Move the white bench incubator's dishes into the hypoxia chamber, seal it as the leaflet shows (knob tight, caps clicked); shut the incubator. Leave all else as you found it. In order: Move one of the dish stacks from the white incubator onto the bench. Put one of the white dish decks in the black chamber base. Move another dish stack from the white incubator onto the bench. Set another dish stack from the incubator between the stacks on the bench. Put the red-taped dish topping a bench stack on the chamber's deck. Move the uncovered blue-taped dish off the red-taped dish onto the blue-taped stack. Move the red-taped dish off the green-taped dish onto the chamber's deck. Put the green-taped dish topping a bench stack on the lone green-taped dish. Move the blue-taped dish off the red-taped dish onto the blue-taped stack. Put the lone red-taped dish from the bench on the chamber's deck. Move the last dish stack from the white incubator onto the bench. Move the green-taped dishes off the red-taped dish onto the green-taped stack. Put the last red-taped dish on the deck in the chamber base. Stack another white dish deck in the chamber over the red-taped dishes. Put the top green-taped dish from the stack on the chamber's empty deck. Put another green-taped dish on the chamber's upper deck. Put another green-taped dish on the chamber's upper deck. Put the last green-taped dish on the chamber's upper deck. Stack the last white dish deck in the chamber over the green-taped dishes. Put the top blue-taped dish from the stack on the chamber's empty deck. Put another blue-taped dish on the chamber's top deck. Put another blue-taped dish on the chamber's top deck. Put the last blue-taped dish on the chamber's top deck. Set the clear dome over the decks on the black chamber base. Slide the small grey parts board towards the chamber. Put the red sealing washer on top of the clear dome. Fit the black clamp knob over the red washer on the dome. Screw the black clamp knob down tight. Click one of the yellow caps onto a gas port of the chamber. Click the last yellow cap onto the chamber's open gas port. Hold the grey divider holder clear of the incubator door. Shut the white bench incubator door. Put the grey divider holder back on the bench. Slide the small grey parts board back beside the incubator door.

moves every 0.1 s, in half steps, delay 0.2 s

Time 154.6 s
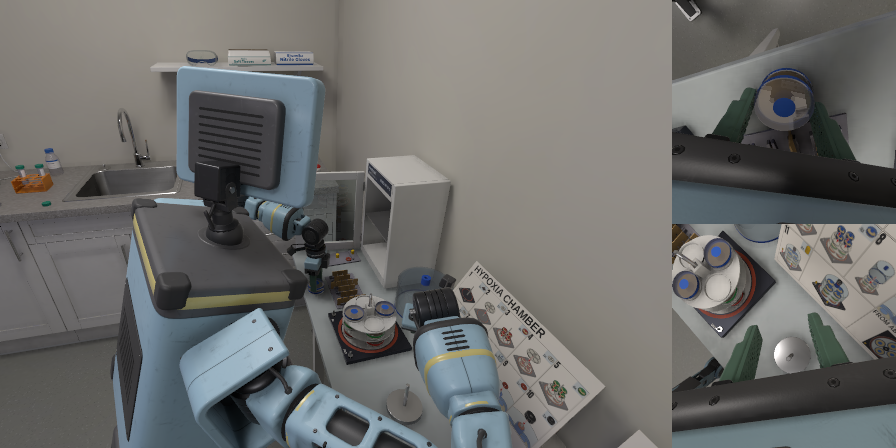C530 R561659405517582554595500470050e546618299 L489708509500600500527500596058e419639535

L525446423500526500500
L528442418500528500500
L529442414500530500500
L530446412500530500500
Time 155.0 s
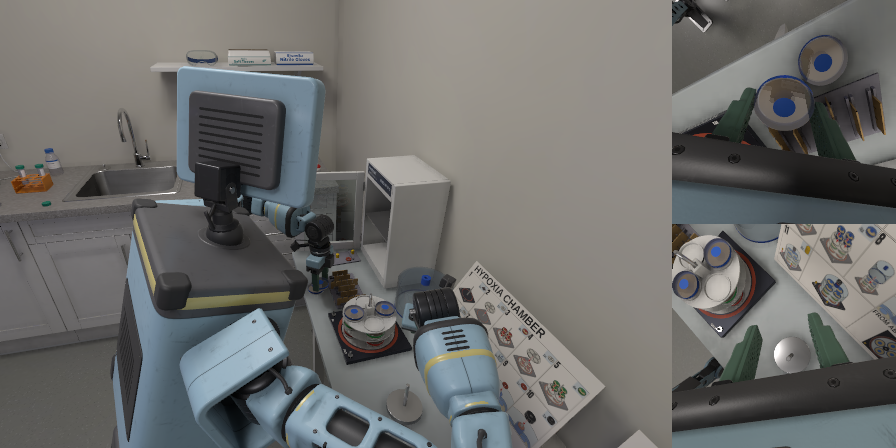C530 R561659405517582554595500469050e546618299 L495697494500600500544500590058e430636534

L532454409500530500500e583480473
L533462405500530500500e589480465
L533476403499530502500e591488457
L535488402500528500500e588496449
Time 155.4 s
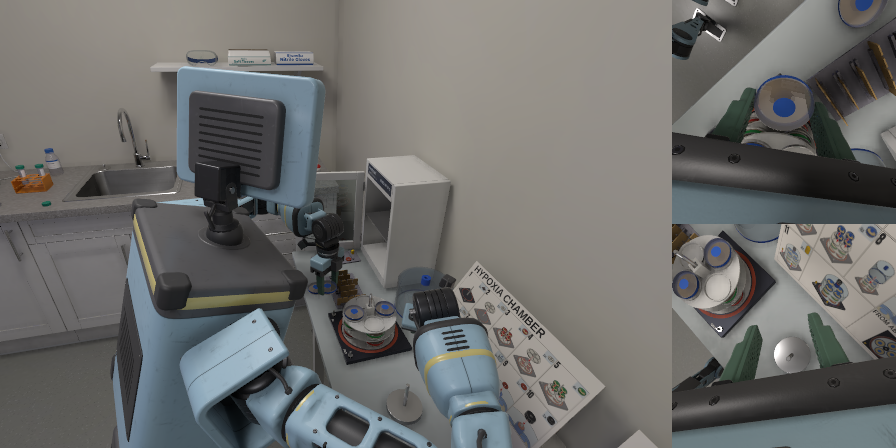C530 R561659405517582554595500469050e546619299 L503686472500600500566500576058e447632528

L538496401500528500500e588500440
L544498401500530500500e584500434
L552500407500530500500e578500428
L563498417499530497500e571498425
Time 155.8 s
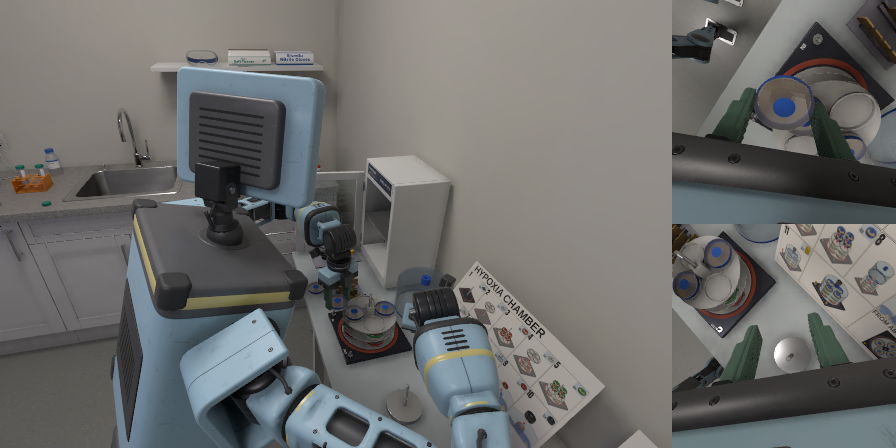C530 R561659405517582554595500469050e546619299 L511685453499600500579501562058e467632515

L580500438498530499500e560498429
L589502465498530499500e549498439
L578506508499528497500
L557514542500524496500
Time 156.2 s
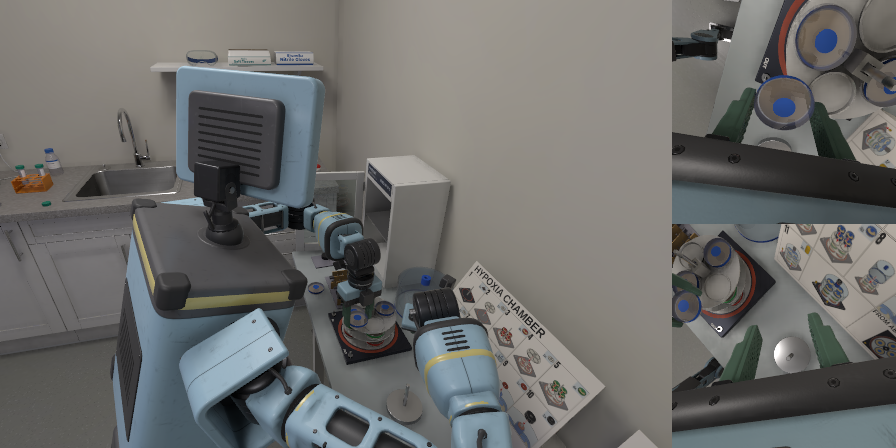C530 R561660405517582554595500469050e546618299 L529685440499600499592501540058e480631500

L536516550499516497500
L519516535500510500500
L510510516
L503504504501502498500
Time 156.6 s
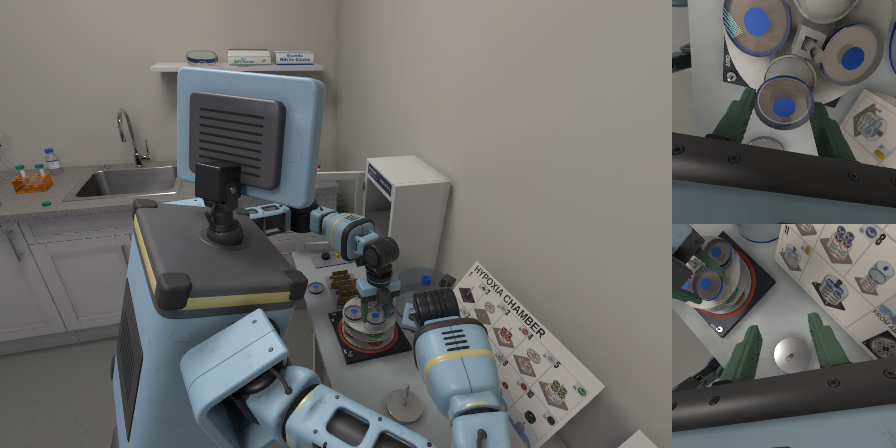C530 R561659405517582554595500470050e546619299 L536688448499600499595501530058e480633500

hold
hold
L496514503
L494526504
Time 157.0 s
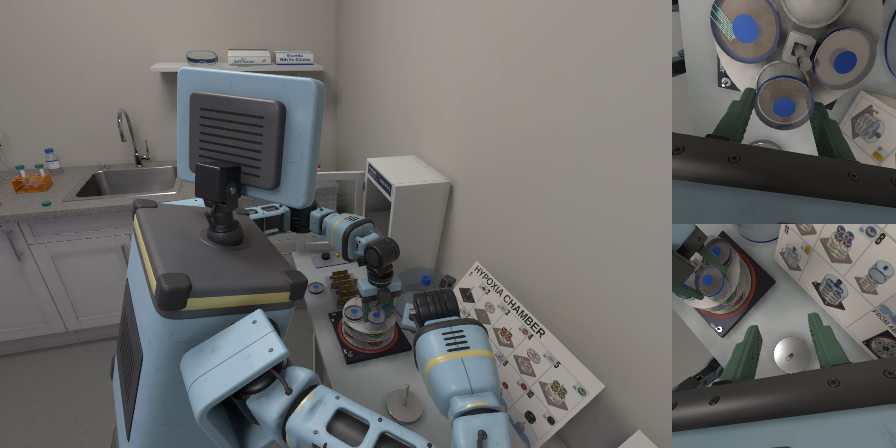C530 R561659405517582554595500470050e546619299 L536689448500600500596500529058e480633500

L494528504
L498520504
L500510500
hold
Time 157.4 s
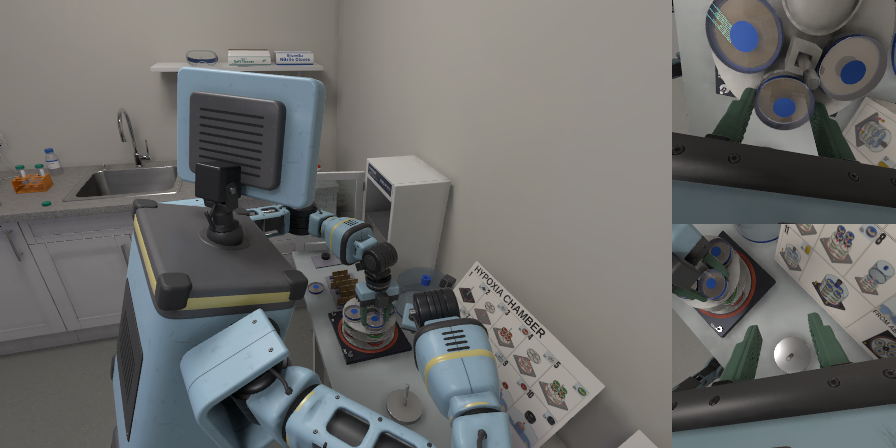C530 R561659405517582554595500470050e546619299 L535694449500600500596500529058e479636501

L500500500
hold
L500500500500500500512
hold
hold
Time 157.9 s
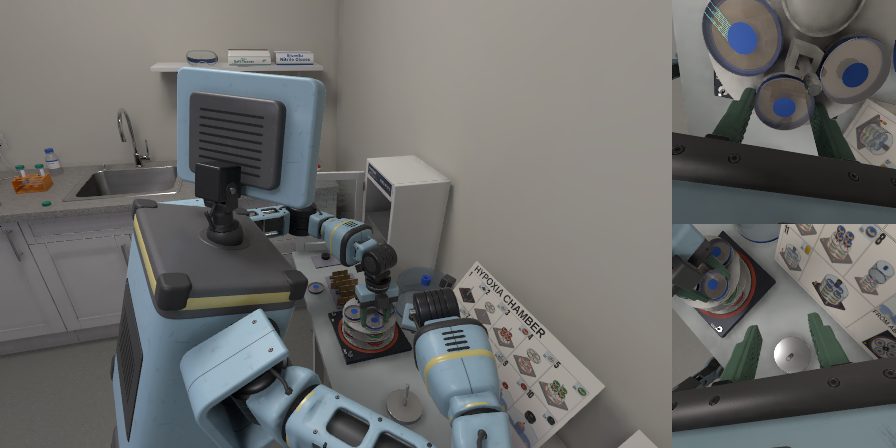C530 R561659405517582554595500470050e546619299 L535694449500600500596500529058e479636501

hold
L500496500
L497478501500506500500
L490458502500514500504
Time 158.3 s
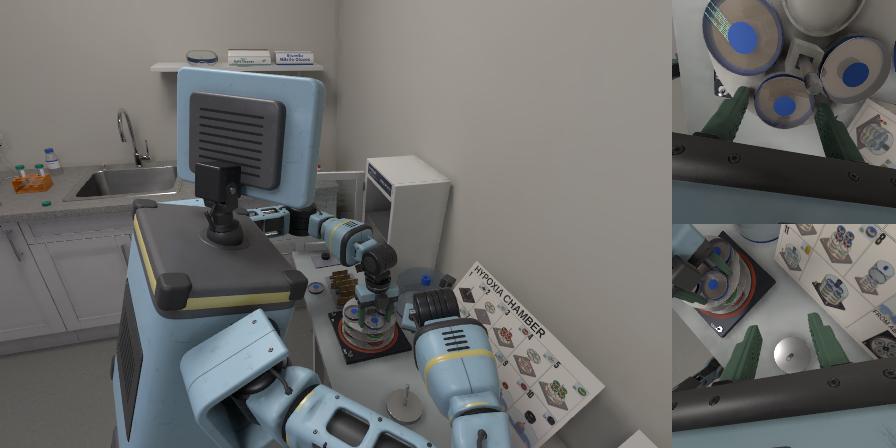C530 R561659405517582554595500470050e546619299 L535694449500600500596500529070e479636501

L466448506500524500500e484466525
L436450510498532499500
L411468516498534499500
L399488521497534501500
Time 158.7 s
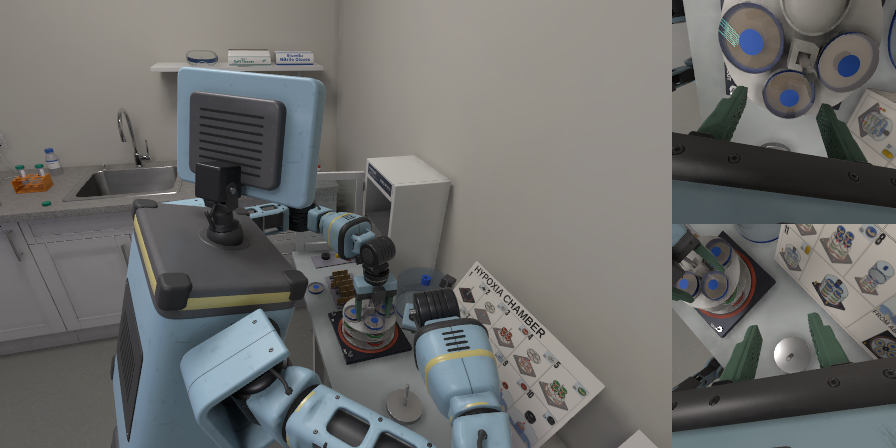C530 R561659405517582555595500470050e546618299 L530685450501600499599500516074e475630506

L404498539499534502500
L416502558499536502500
L434506579497536501500e413500563
L453510595497536501500
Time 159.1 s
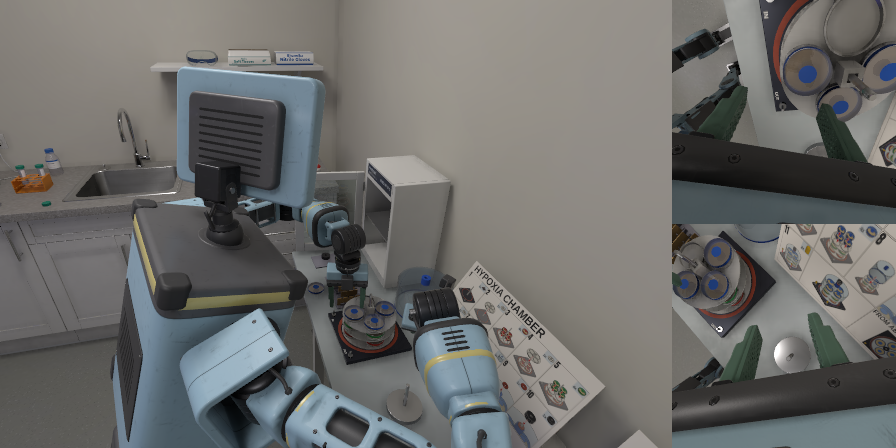C530 R561659405517582555595500470050e546619298 L508682458500600498599499487074e461631520

L466522601499534502500
L469536598499534502500
L473546596499534502500
L475554592497534501500
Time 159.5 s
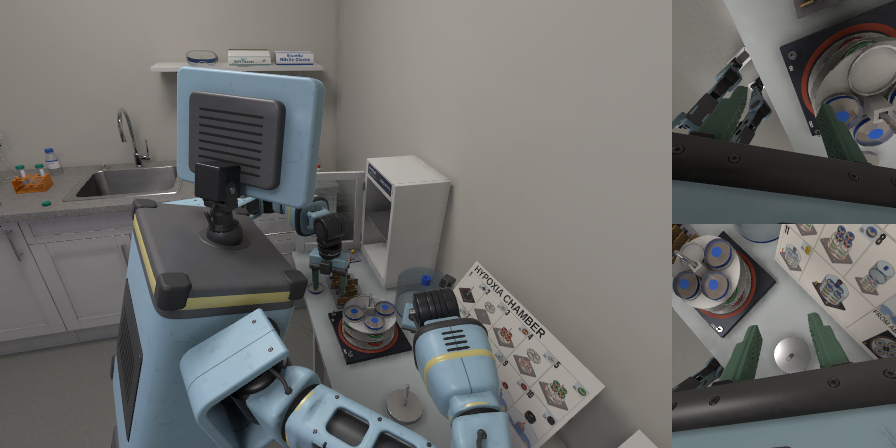C530 R561659405517582555595500470050e546619299 L500686476499600496594500465074e442632530

L474558589500532500500e432514517
L474560587500532500500e439510513
L477558582500532500500e447510508
L478554576500530500500
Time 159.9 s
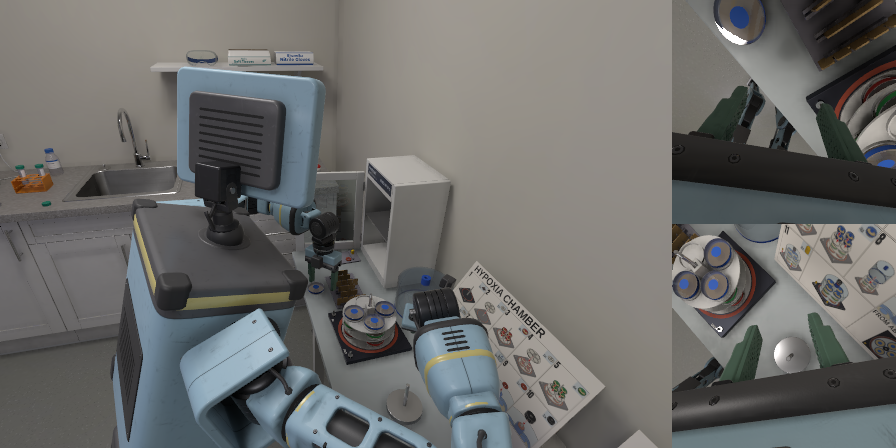C530 R561659405517582555595500470050e546618299 L493699498496600495580500440074e427636534

L484538559500522500500
L489526537500514500500
L496514518
L497506507500504500500
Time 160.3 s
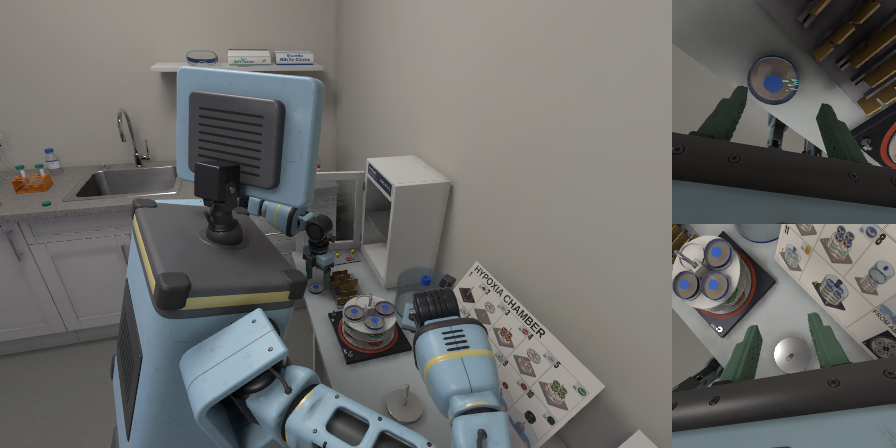C530 R561659405517582554595500470050e546618299 L489707510495600495569500428074e420638535

hold
L500500500
hold
hold
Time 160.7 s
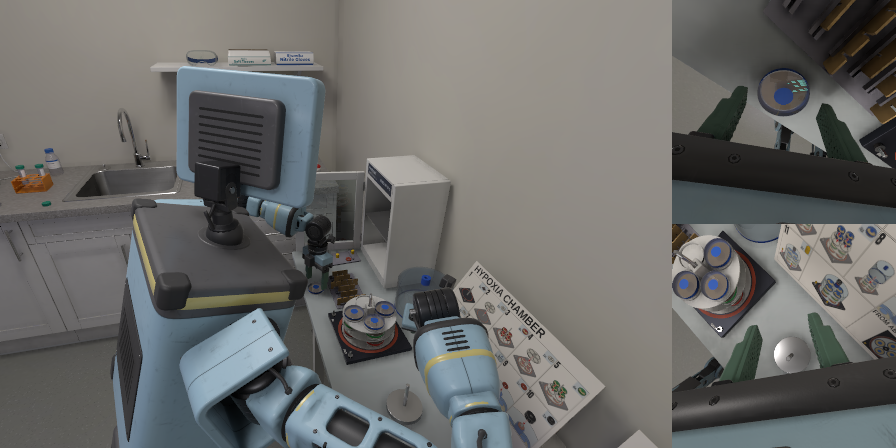C530 R561659405517582554595500470050e546618299 L489709511495600495567500426074e419638535

L496516498
L495532497
L496534498
L498524499
L501514498
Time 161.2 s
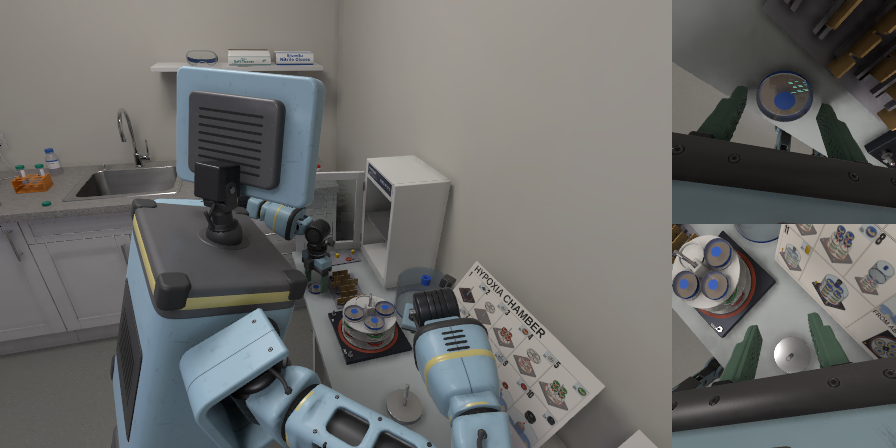C530 R561659405517582554595500470050e546618299 L488714511495600495567500426074e420640535

hold
L500500500
L500500500500500500480
L500500500
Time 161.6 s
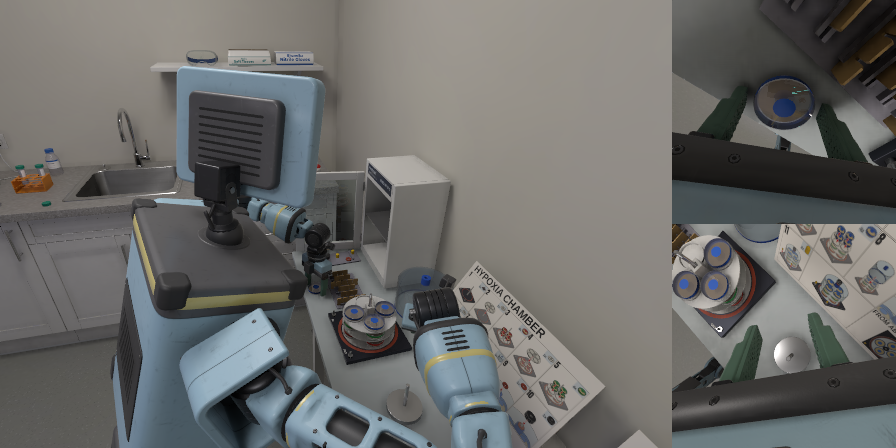C530 R561659405517582554595500470050e546618299 L488715511495600495567500426074e420641535

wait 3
L500500500500500500495
hold
hold
L501484494500492500500
L504466482500482500500
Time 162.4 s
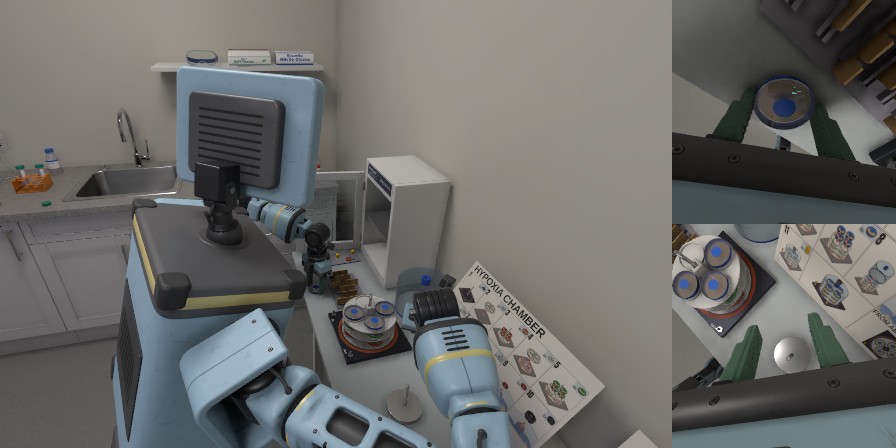C530 R561659405517582554595500470050e546618299 L488716511495600495567500426058e420641535

L508454464500474500500
L509448447499468502500
L512444442499466502500e529484498
L518444442499466502500e534480498
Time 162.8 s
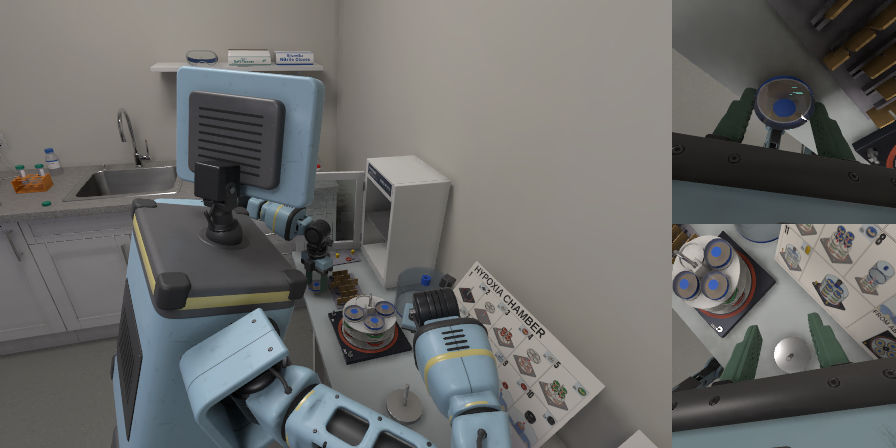C530 R561659405517582554595500470050e546618299 L489708505496600494578500437058e422639535

L527444447499464502500e542480495
L536444455499464502500
L550454459500464500500
L560468462498464499500
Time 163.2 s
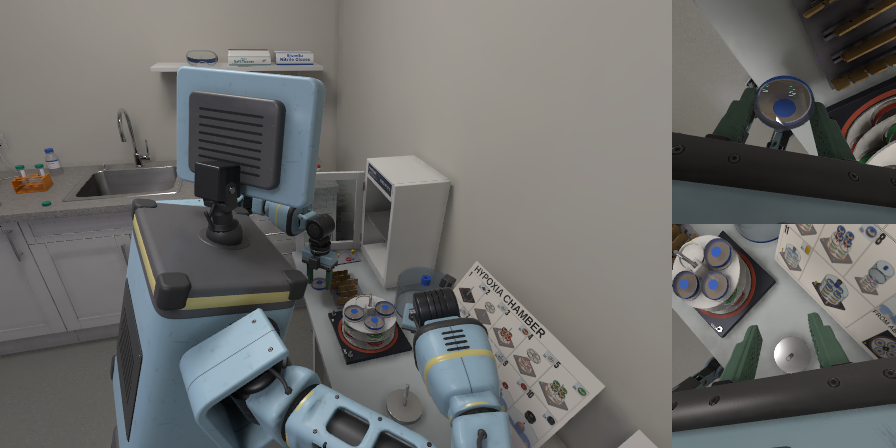C530 R561659405517582554595500470050e546618299 L494696494497600494592500460058e431635534

L567478461498466499500
L572488461499466502500
L572494459500464500500
L573496457500464500500
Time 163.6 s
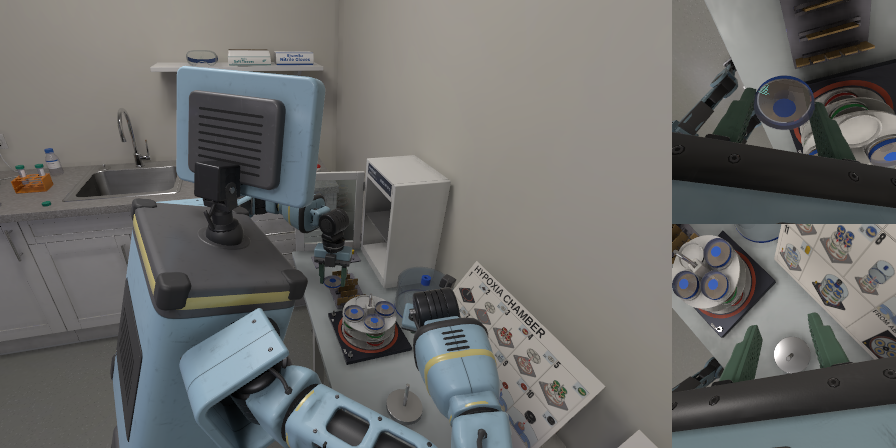C530 R561659405517582554595500469050e546618299 L510689484499600493599501488058e446634529

L572498461500466500500e566496463
L565500464500468500500e559494464
L551500471499476497500
L534500480499484497500
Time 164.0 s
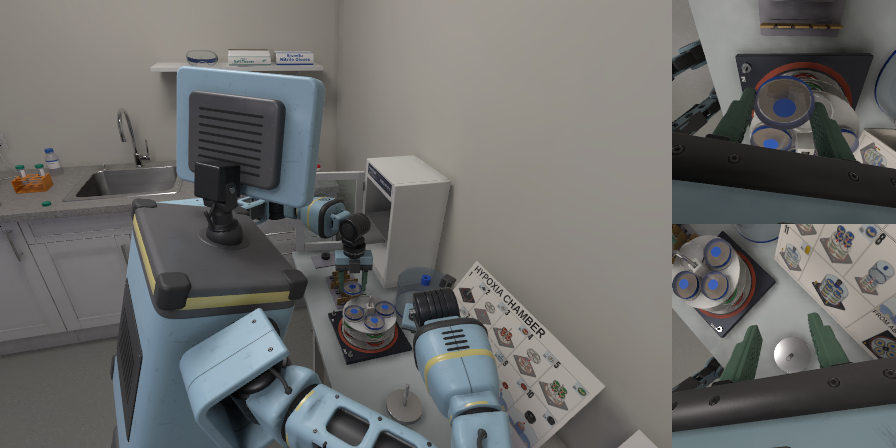C530 R561659405517582554595500469050e546619299 L523689477500600493599501512058e460634520

L518500491500492500500
hold
L500500500
hold
